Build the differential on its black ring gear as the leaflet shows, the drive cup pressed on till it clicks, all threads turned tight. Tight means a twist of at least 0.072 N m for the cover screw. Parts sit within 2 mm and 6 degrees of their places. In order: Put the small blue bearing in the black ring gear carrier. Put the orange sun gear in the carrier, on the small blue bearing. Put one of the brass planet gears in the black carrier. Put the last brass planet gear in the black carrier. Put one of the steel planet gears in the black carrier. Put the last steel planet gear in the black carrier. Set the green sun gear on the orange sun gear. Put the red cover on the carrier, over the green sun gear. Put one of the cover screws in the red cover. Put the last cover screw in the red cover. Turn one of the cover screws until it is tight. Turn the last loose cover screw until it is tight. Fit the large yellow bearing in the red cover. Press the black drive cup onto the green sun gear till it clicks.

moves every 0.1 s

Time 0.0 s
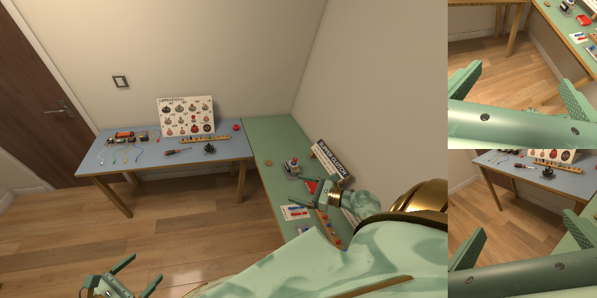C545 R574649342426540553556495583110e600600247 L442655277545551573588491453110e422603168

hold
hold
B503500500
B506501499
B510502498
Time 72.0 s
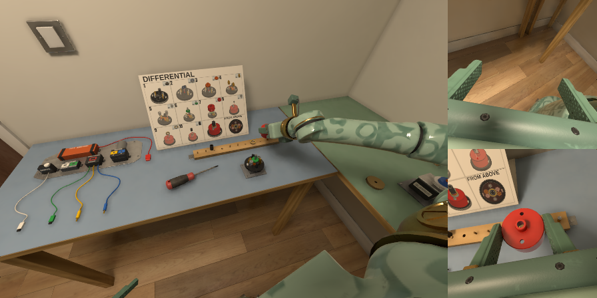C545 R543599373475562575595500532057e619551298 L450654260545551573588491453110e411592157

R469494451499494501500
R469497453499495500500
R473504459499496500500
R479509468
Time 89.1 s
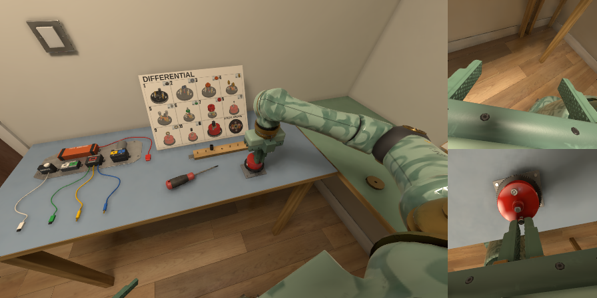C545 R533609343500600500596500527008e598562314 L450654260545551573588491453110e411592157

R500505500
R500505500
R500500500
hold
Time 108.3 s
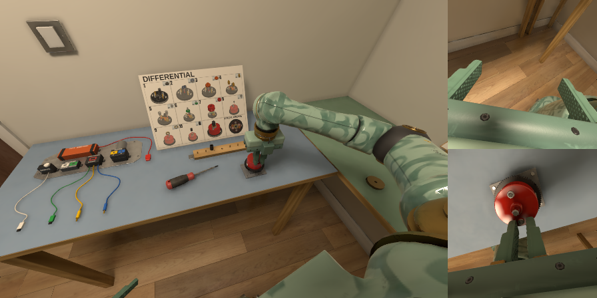C545 R533611343500600500596500527013e599562314 L450654260545551573588491453110e411592157

R503500501501439500500
R503500501501439500500
R503499502500447500494
R501499500500489500500
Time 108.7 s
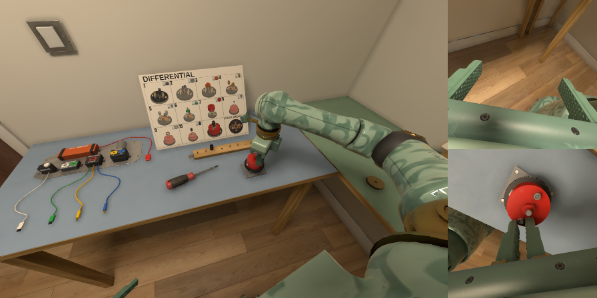C545 R534611344500600500552500585011e599564312 L450654260545551573588491453110e411592157

R498500498500534500500e500499501
R497500498500556500500
R497500498499560500500
R497500499499561501497
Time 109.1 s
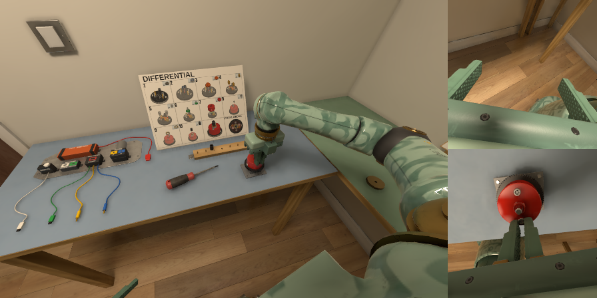C545 R533611343500600500597500526008e599562313 L450654260545551573588491453110e411592157

R497500500500561500500
R497500501500561500500
R497500501500553500505
R500500500500511500500
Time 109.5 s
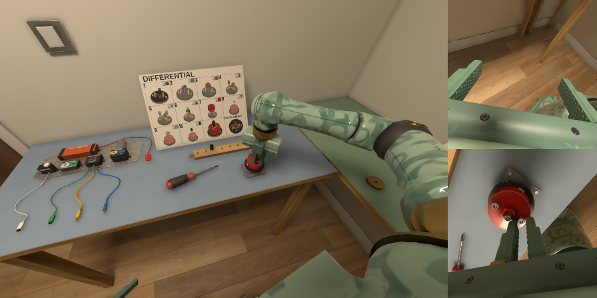C545 R532611343501600501588500453013e598559315 L450654260545551573588491453110e411592157

R502500499500466500500
R503499499500444500500
R503499500500440500500
R503500500500439500500e501510495
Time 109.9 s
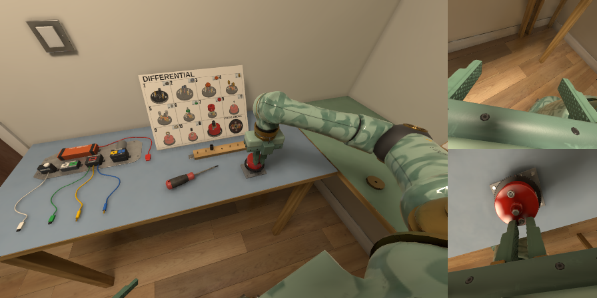C545 R533611343500600500596500527013e599561314 L450654260545551573588491453110e411592157

R504500501501439500500
R503500502501439500500
R502499502501447500494
R500500500500489500500
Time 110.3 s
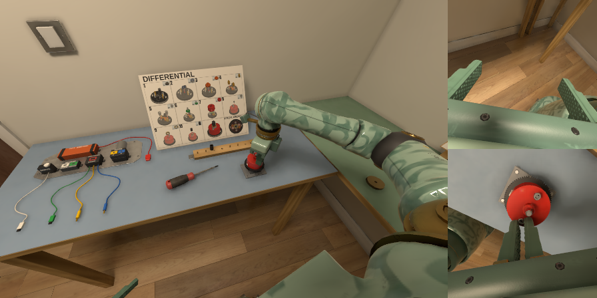C545 R534611344500600500552500585008e599565312 L450654260545551573588491453110e411592157

R499499498500534500500
R498500498499556500500
R497500498499560500497
R497500499500561500500
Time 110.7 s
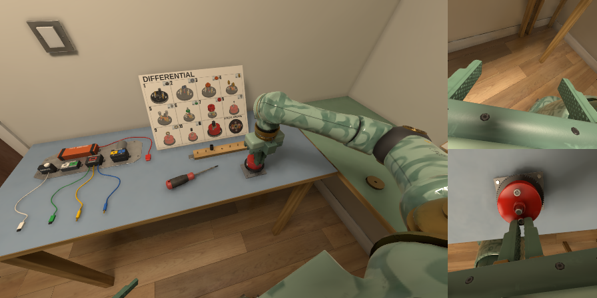C545 R533611343500600500597500526007e599562313 L450654260545551573588491453110e411592157

R497500499500561500500
R497500500500561501500
R497500501499557501500
R498499501499536500500
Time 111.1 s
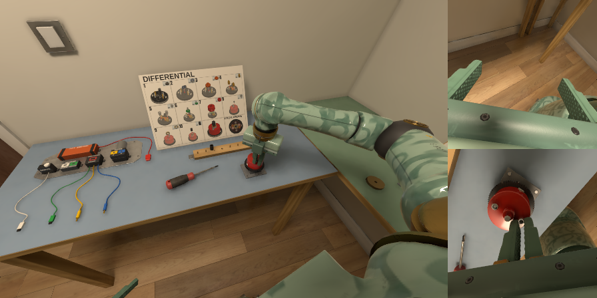C545 R532611343500600500587500452007e599559315 L450654260545551573588491453110e411592157

hold
hold
hold
R502500499501475500505e501506497
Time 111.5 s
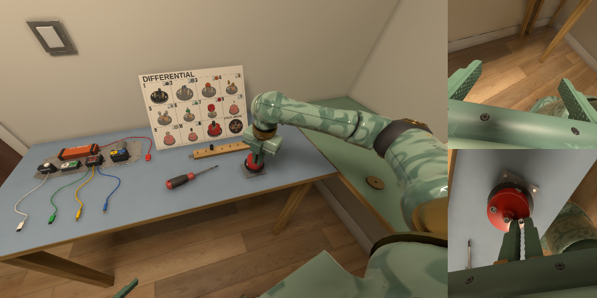C545 R532611343500600500581500442007e598559315 L450654260545551573588491453110e411592157

R503500498501451500500
R504500499501440500500
R503499500500440500500
R503499501500439500500
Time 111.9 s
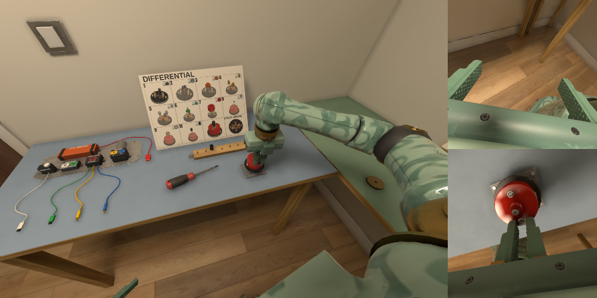C545 R533611343500600500596500527012e599562313 L450654260545551573588491453110e411592157

R503500501501439500500
R503500501501439500500
R503500502501448500494
R501500501500489500500
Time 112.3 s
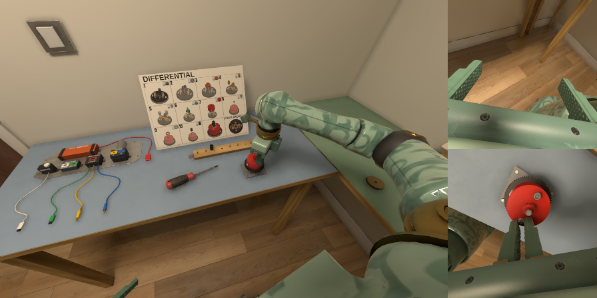C545 R534611344499600500550500586008e599564312 L450654260545551573588491453110e411592157

R498500498500533500500e499499501
R497500498500556500500
R497500498499561500497
R497500499499561500500
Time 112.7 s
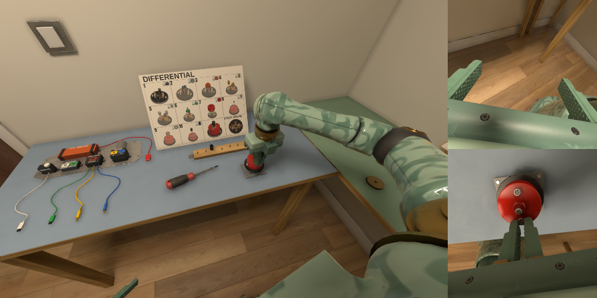C545 R533611343500600500597500525007e599562313 L450654260545551573588491453110e411592157

R497500500499561500500
R497500501500561500500
R498500501500552500505
R500500500500511500500
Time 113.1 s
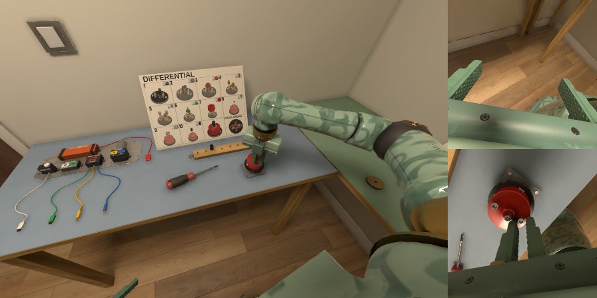C545 R532611343501600500587500451012e598559315 L450654260545551573588491453110e411592157

R502499499500467500500
R503499499500444500500
R503500500501439500500
R503500500501439500500e501510495
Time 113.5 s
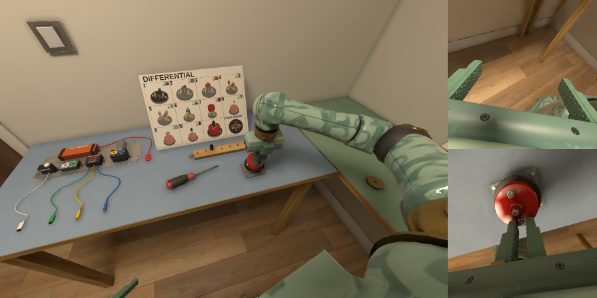C545 R533611343500600500596500527012e599561314 L450654260545551573588491453110e411592157

R503499501501439500500
R503500502500439500500
R502500502500448500494
R500500500500489500500
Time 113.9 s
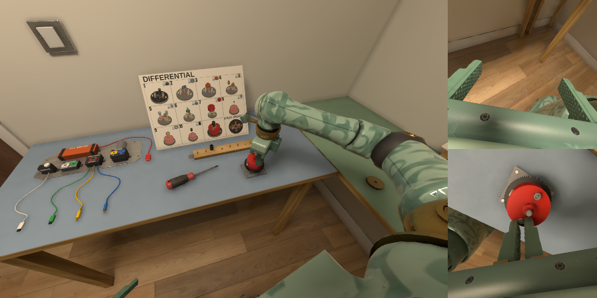C545 R534611344500600500550500586008e599565312 L450654260545551573588491453110e411592157

R499499498500533500500
R498499498500556500500
R497499498500561500497
R497499499500561500500
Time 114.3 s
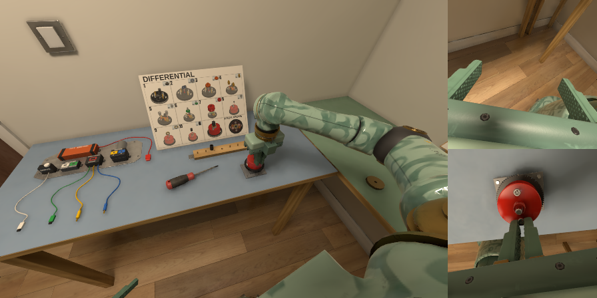C545 R533611343500600500593500536007e599562313 L450654260545551573588491453110e411592157

R497499499499561501500
R497499500499560501500
R497499501499552500505
R499500500500511500500e498502500
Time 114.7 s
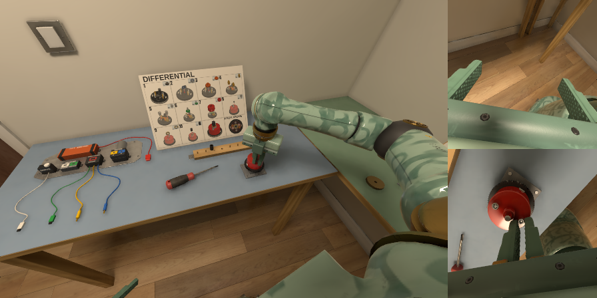C545 R532611343500600500587500451012e598559315 L450654260545551573588491453110e411592157

R502500499501467500500
R504500499501444500500
R504499500501439500500
R503499500500439500500
